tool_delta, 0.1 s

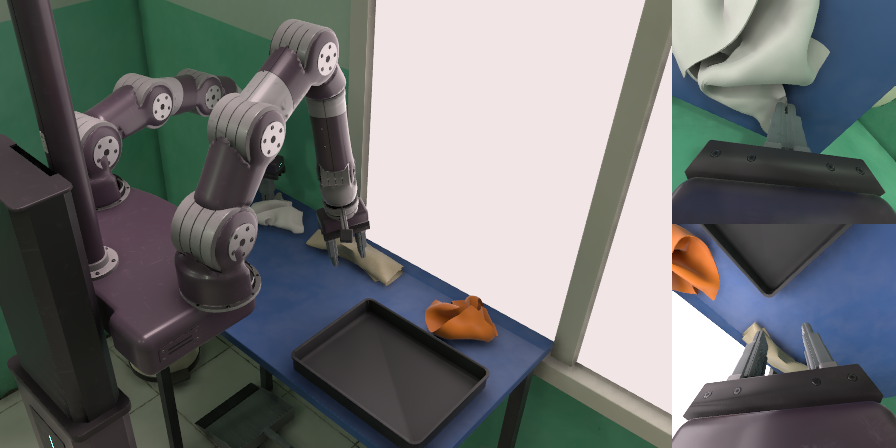R 37 890 1159, 12 98 12, -95 15 -28, 49. L -167 1027 1583, 5 100 -2, -91 6 42, 2. Base. Camera 1041, 1 58 82, 100 -1 0

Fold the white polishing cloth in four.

R500500500 L503500493499499501503 B500500500
